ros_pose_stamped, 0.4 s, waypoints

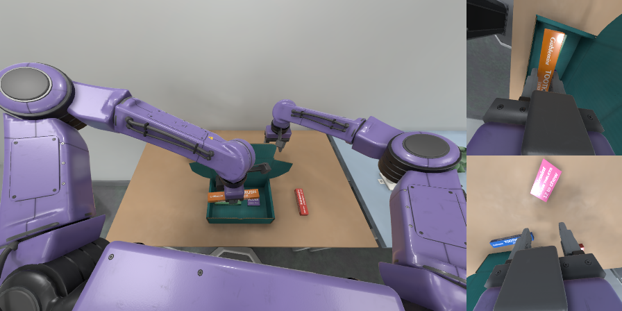R 584 -109 115, 0 0 -100, 14 -99 0, 58. L 309 37 190, 0 1 -100, 97 22 0, 27. Base. Camera 122 9 674, 58 8 -81, 14 -99 0
right_pose: {position: {x: 0.5842, y: -0.1085, z: 0.1145}, orientation: {x: 0.998, y: 0.068, z: -0.002, w: 0.000}}
right_gripper: {position: 0.0580}
left_pose: {position: {x: 0.3093, y: 0.0370, z: 0.1898}, orientation: {x: -0.624, y: -0.782, z: -0.003, w: 0.006}}
left_gripper: {position: 0.0271}
base: {forward: 0.0000, left: 0.0000, turn_left: 0.000}

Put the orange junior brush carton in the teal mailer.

right_pose: {position: {x: 0.5842, y: -0.1080, z: 0.1146}, orientation: {x: 0.998, y: 0.068, z: -0.002, w: 0.001}}
left_pose: {position: {x: 0.3058, y: 0.0259, z: 0.0684}, orientation: {x: -0.652, y: -0.758, z: 0.001, w: 0.000}}
left_gripper: {position: 0.0240}
base: {forward: 0.0001, left: 0.0000, turn_left: 0.000}
